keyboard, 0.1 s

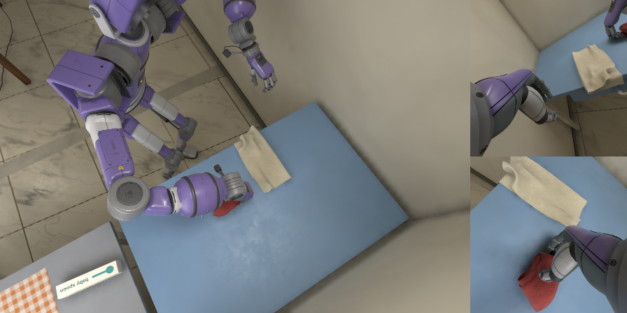R -1 981 218, -40 90 -19, 81 44 39, 37, tips 15 19 124, 21 71 125, 4 72 125, -12 74 121. L 108 871 640, 7 100 -6, -75 10 66, 32, tips 15 -24 124, 21 -70 125, 4 -70 125, -12 -71 122. Base. Camera 1785, 1 93 36, 100 -1 0

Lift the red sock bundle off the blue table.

R> a1 k1 j1 x7 index 0 -2 0 middle 0 -2 0
